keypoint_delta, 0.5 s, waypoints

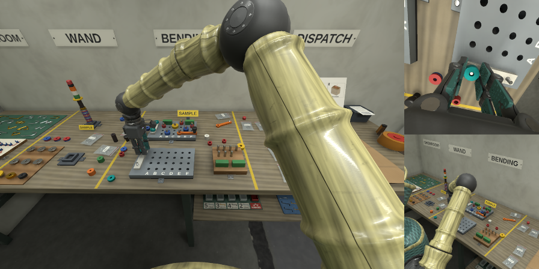R -280 482 531, -1 100 0, -3 0 -100, 27. Base. Head 7 37. Camera 1322, 0 60 80, 100 0 0

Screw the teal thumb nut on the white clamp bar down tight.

R500500500449500490552501511 B500500500
